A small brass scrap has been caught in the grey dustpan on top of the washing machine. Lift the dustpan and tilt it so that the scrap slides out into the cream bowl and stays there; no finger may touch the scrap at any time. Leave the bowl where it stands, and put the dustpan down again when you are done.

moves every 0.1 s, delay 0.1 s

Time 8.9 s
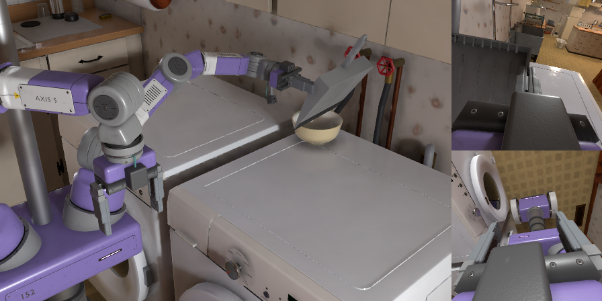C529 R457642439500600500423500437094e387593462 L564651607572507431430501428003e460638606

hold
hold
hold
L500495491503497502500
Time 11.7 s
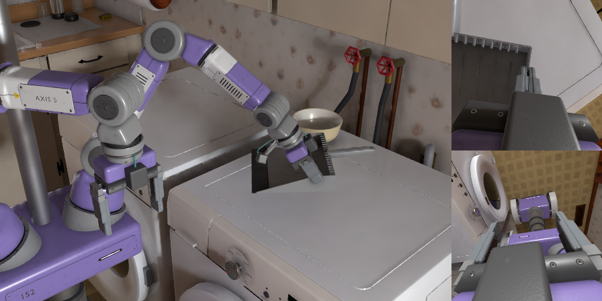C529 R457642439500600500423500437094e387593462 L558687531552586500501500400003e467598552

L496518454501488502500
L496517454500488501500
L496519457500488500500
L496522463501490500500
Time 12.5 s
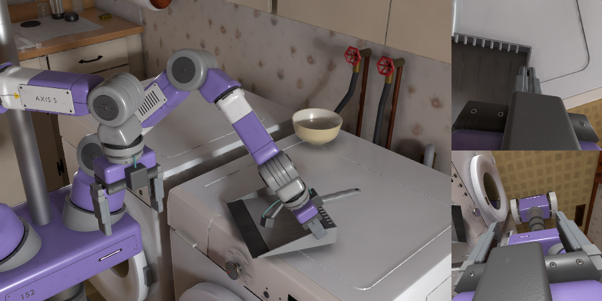C529 R457642439500600500423500437094e387593462 L556706504549586513526500404003e481609533

L499510500
L499504501
hold
hold
L500501500500499500540
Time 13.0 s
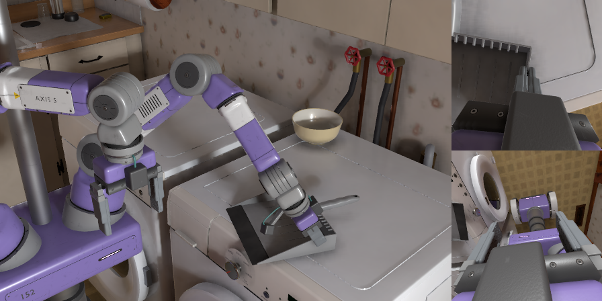C529 R457642439500600500423500437094e387593462 L556708504548587513527500404003e482610532

hold
hold
hold
hold
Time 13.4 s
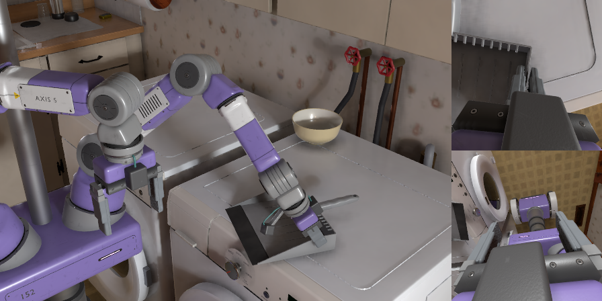C529 R457642439500600500423500437094e387593462 L556709504548587514527500404032e483610532

hold
hold
hold
L498491500
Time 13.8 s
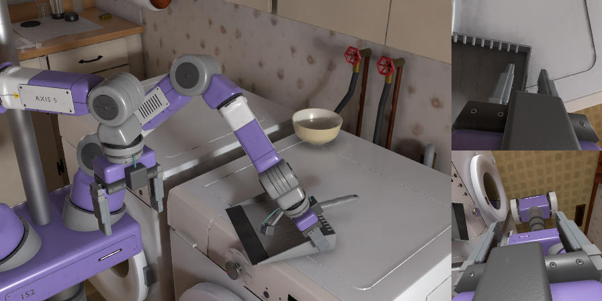C529 R457642439500600500423500437094e387593462 L556708504548587514527500404043e483610532

L494476499
L490461497500500500540
L488453496500500500540
L488453496500500500540
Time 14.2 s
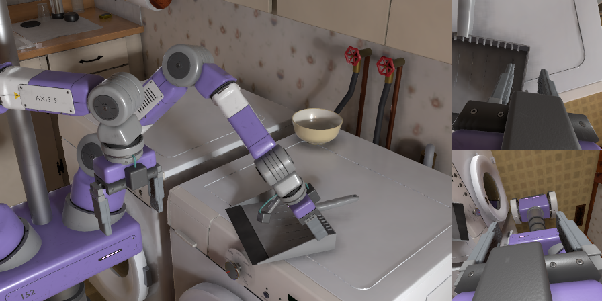C529 R457642439500600500423500437094e387593462 L552694502548587514527500404048e476603536

L490460497500500500540
L493473498500500500532
L497488499
hold
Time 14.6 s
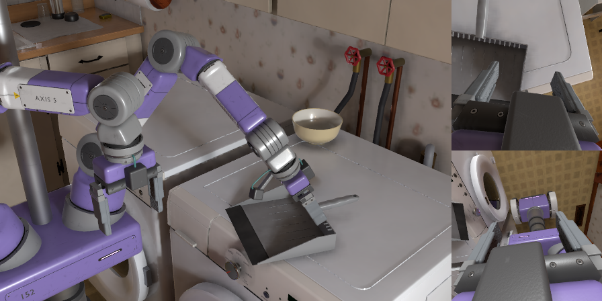C529 R457642439500600500423500437094e387593462 L549682502548587513527500404094e470599539

hold
hold
L500500501
hold
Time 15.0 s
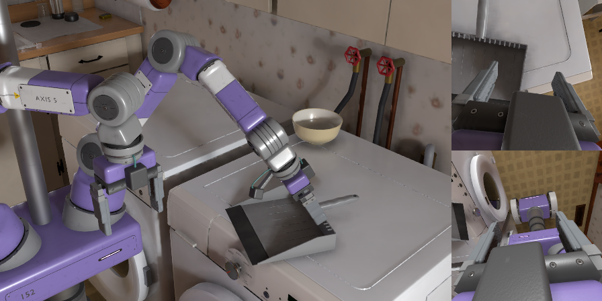C529 R457642439500600500423500437094e387593462 L549682502548587514527500404094e470599539

hold
hold
hold
hold
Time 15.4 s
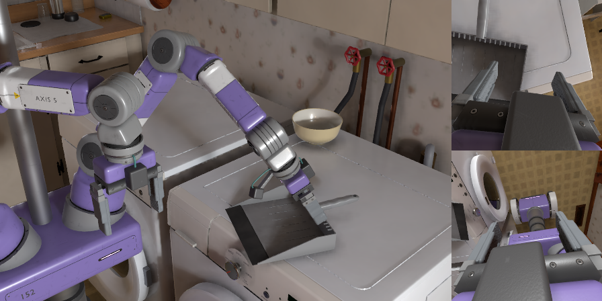C529 R457642439500600500423500437094e387593462 L549682502548587514527500404094e470599539

hold
hold
hold
hold
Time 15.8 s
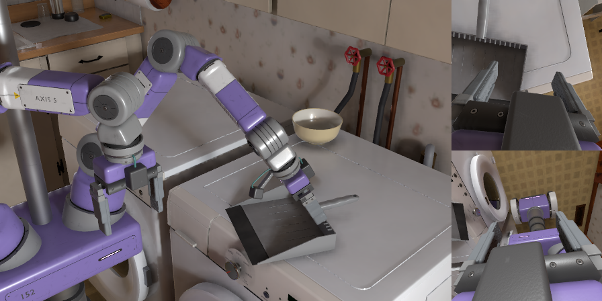C529 R457642439500600500423500437094e387593462 L549682502548587514527500404094e470599539

done
